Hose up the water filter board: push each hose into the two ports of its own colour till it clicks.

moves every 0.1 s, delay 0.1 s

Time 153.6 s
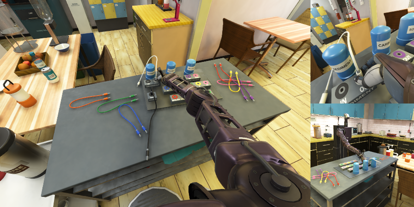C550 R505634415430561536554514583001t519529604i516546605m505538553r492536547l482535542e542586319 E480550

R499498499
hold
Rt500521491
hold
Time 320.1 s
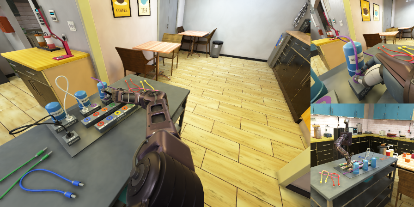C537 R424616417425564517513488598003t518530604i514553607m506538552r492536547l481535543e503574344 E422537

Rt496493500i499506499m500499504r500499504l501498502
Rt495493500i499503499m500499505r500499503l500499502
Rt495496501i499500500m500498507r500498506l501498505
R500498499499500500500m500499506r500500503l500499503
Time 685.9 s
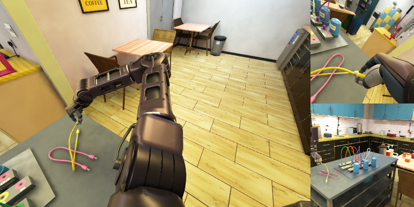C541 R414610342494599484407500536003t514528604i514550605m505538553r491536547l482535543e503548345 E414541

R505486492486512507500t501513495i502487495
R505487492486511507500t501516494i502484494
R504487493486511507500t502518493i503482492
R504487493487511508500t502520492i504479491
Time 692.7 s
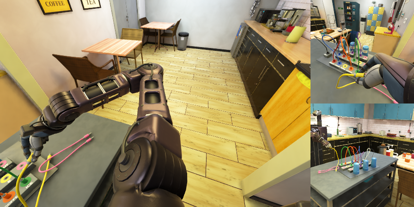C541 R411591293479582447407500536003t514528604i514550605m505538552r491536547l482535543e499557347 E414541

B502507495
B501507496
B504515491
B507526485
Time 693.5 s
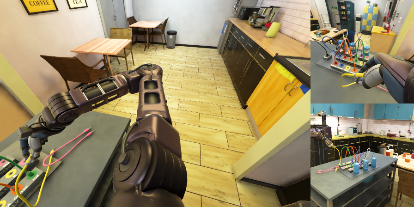C541 R411591292479582447407500536003t514528604i514550605m505538552r491536547l482535543e497558345 E414541

B516560466
B517564463
B518565463
B518564464
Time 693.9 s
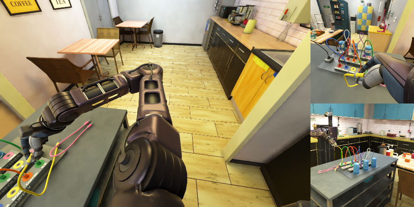C541 R411591292479582446407500536003t514528604i514550605m505538552r491536547l482535543e497557345 E414541

B517563464
B516559466
B514553470
B512547473
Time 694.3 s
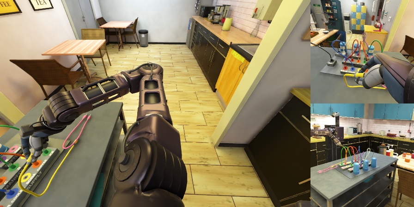C541 R411591293479582447407500536003t514528604i514550605m505538552r491536547l482535543e498557344 E414541

B510539477
B508531482
B506522488
B503512493
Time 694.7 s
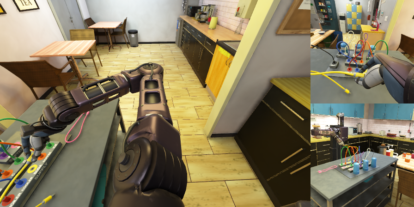C541 R411591293479582447407500536003t515528604i514550605m505538552r491536547l482535543e498557347 E414541

hold
hold
hold
hold
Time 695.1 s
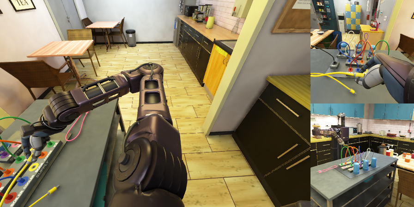C541 R411591293479582446407500536003t515528604i514550605m505538552r491536547l482535543e498557346 E414541

Rt500511497
hold
hold
hold
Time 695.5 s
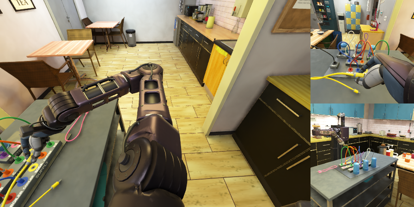C541 R411591292479582447407500536004t514528604i514550605m505538552r491536547l482535543e498557346 E414541

hold
hold
E513502
E539506
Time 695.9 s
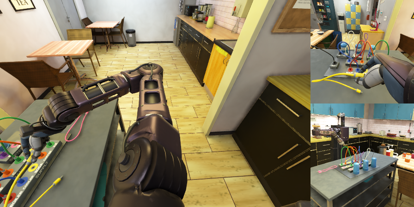C541 R411591293479582447407500536003t514528604i514550605m505538552r491536547l482535543e498557346 E414541

E573511
E604515
E624518
E630518
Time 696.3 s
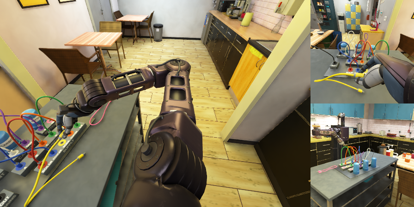C543 R430590313466582453419500558003t514528604i514550605m505538552r491536547l482535543e527556343 E429544

E619517
E594513
E559509
hold
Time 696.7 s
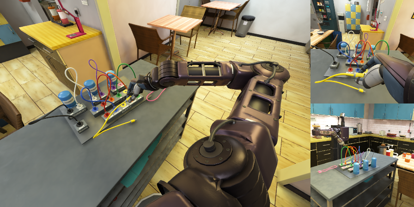C548 R482589338448582476459500591003t514528604i514550605m505538552r491536547l482535543e581555315 E459548

hold
hold
hold
hold
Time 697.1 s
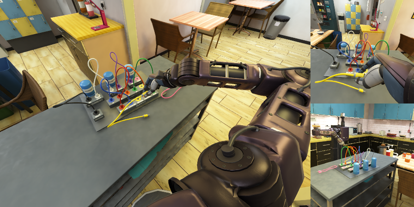C549 R493589340446582482468500595003t514528604i514550605m505538552r491536547l482535543e589555307 E464549

hold
R502508503501496498500
R506517507502492495500t500510497i501490496
R509525511503489493500t500509497i500491497
R511530513504487492500t500510497i501490496
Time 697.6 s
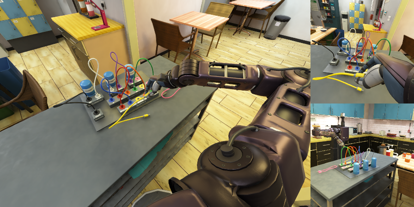C549 R495594342451585479461500592004t514528604i514550605m505538552r491536547l482535543e590555307 E464549

R512533513505486491500t501511496i502489496
R512534513506486491500t501512496i502488495
R510534512506486492500t501513495i502487495
R510535511506485492500t501514495i502486494
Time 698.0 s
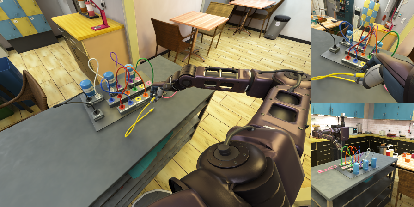C549 R501608347466591477443500582003t514528604i513550605m505538552r491536547l482535543e588558308 E464549

R509535510507485492500
R508535509508486492500
R507536508508486493500
R506537506508485493500i502486495
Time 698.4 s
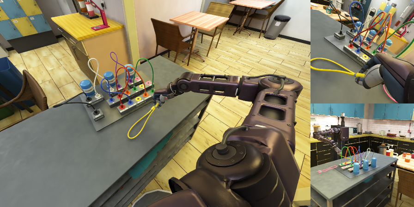C549 R505623352481596480427500568003t514528604i513550605m505538552r491536547l482535543e586563310 E464549

R504535504508486494500
R502533502508488495500
R500526501506490496500
R500520499505492497500
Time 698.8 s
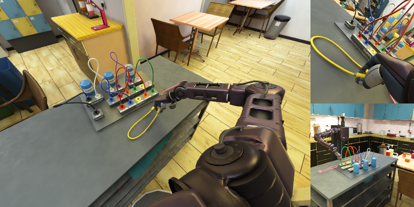C549 R507638354492599488415500553003t514528604i513550605m505538552r491536547l482535543e582570312 E464549

R500513499504495498500t500509498i501490497
R499508499502497498500t500505499i501494498
R499504499501499499500m500499501r500500501
Rm500499502l500500501
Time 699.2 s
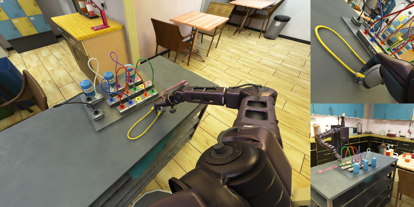C549 R507643354496600492412500547004t513527604i513550605m505538552r491536547l482535543e580574313 E464549

hold
hold
hold
hold
R501499499
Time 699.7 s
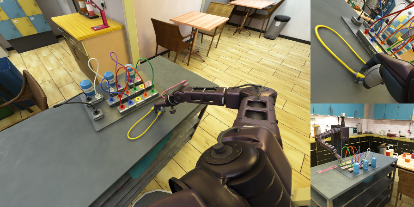C549 R507644354496600492412500547004t513527605i513550605m506537554r491536548l481535544e580574313 E464549

hold
R500499499
hold
hold
R499502499
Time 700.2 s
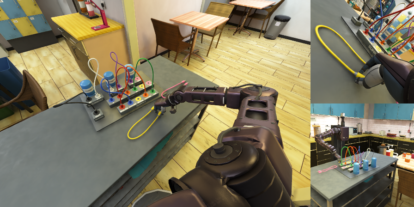C549 R508643354496600492412500547004t513527605i513550605m506537554r491536548l481535544e580573313 E464549

R499504499501500499500t500505498i501496499m500500501r500500501l501500501
R499503498507500496500t499504499i500497500m500500502r500499502l501499501
R498501496513499493500i500497499l501499502
R498501495516499492500
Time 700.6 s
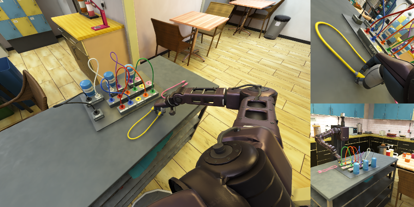C549 R508644354499600499412500547004t513527604i513550605m506537555r491535549l482534545e580574313 E464549

R498501496516500491500t500504499m500500501r500500501
R498502497516500491500
R498502497517500491500
R498502497517500491500
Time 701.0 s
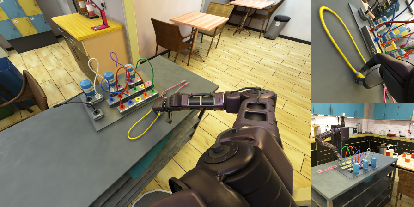C549 R508644354512597522411500547004t513527604i513550605m506537557r491535550l482534546e581575312 E464549

R498502497517500492500
R498503497517500492500m500500501e495512499
R498503497517500491500
R498503498517500491500r500500501
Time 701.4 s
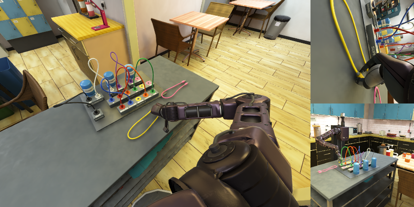C549 R507644354523586545412500547004t512527604i513551605m506537557r491535550l482534546e579580311 E464549

R498503497517500491500t501503499
R498503497516500491500
R499503498515500492500i500497499l500500501
R499502498510500494500
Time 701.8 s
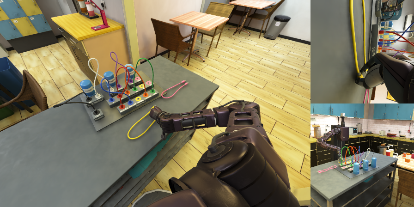C549 R507645353534568565412500547004t512527604i513550605m506537557r491535551l482534546e576589309 E464549

hold
Rt501504499
hold
Rt502506499i501495499m500500501
Rt502514496i502486496
R499499500t503523490i504478490m500500499r500500499l501500499
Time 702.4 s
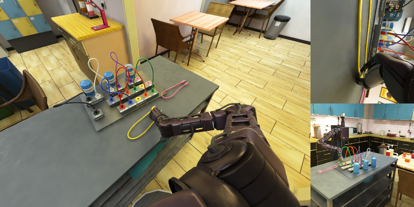C549 R507645353536564568412500547004t513527604i513551605m506537558r491535551l482534547e575590309 E464549

R499497500t504526488i505474487m500500497r500500498l501501498
R500493500t503523490i504477489
R500487499t502515495i502485494r500500498l500500498
R499483499t502511497i501488496m500500498r500501498l500500498
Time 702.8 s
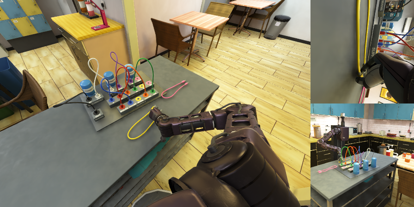C549 R508643353536564567412500547001t513529604i514550605m506537556r491535550l482534545e576589309 E464549

R499487499m500500498
Rt502512496r500501498
Rm500501498l500501499
hold
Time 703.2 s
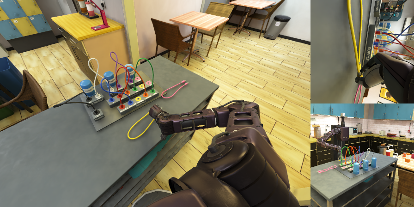C549 R507639353536565567412500547003t514528604i513550605m506537554r492536548l482534543e576588310 E464549

R499499500
R499493499
R498485497500501501500
R498479496496502503500
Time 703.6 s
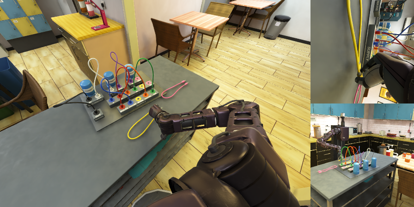C549 R507638353536564567412500547003t514528604i513550605m506538552r492536547l482535543e576587310 E464549

R497478496492504504500
R497479496488506506500
R498480496486508508500
R498482496486508509500
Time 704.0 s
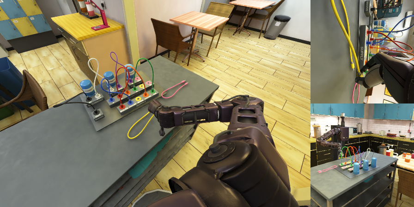C549 R507629351535573558414500552003t514528604i513550605m506538552r492536547l482535543e577583312 E464549

R498483497486508510500
R498482497486508510500
R499482497486508510500
R499482499486508511500t500512496
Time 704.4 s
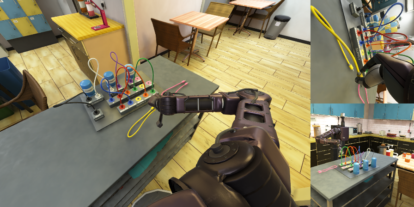C549 R506622350529588538421500561003t514528604i513550605m506538552r492536547l482535543e579577313 E464549

R500482500487508512500
R501483500488508512500
R503483501488508512500
R503483502488508512500
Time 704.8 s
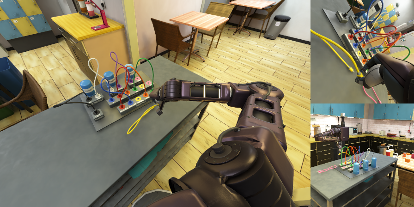C549 R506615349516597517429500570003t513529604i513550605m506538552r492536547l482535543e582570312 E464549

R503482502488508513500
R503483503489508513500
R504483504489508513500
R505484504490507514500
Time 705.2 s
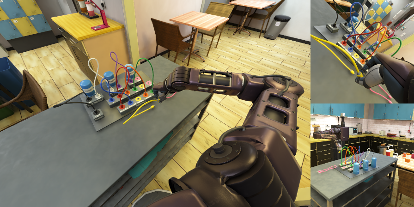C549 R507608349499600499438500578003t513529604i513550605m506538552r492536547l482535543e586562310 E464549

R505485504490507514500
R505485504490508514500
R505485505491508515500
R506485505491508515500
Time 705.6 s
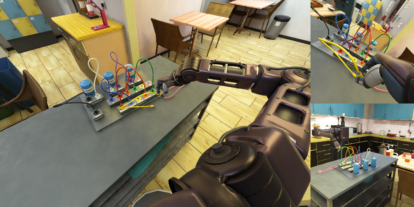C549 R508602351478596486447500585003t513529604i513550605m506538552r492536547l482535543e590554306 E464549

R506486505492508515500
R506486505492508515500
R506486505492508515500
R506486505493508516500
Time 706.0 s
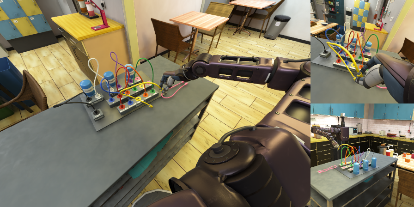C549 R511594353452585478459500591003t513529604i513550605m506538552r492536547l482535543e594544300 E464549

R506486505494508516500
R507485507495509515500
R508483509496511512500
R512478513498514507500
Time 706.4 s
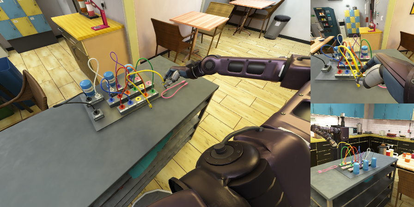C549 R513589356434572478469500595003t513529604i513550605m506538552r492536547l482535543e595542297 E464549

R515475517499517503500
R517475521500519501500
R518478524500519500500e489463496
R519481526500519500500e481456499
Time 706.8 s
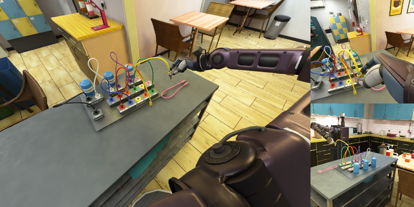C549 R520579364426567494492500600003t513529604i513550605m506538552r492536547l482535543e595532293 E464549

R520484527500519500500e470450503
R519488528500519500500e459449508
R520490529501519499500e454456512
R519492528500518500500t501514495i503486495
